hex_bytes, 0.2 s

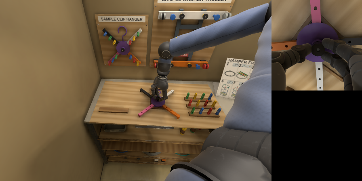R 160 650 639, 0 100 0, -55 0 83, 19, tips 0 -21 176, 15 20 177, -15 20 178. Base. Head -32 41. Camera 1545, 0 67 74, 100 1 0

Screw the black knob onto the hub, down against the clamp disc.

8087FD8027FC802C40F95800800800800800800800800800800800800800800
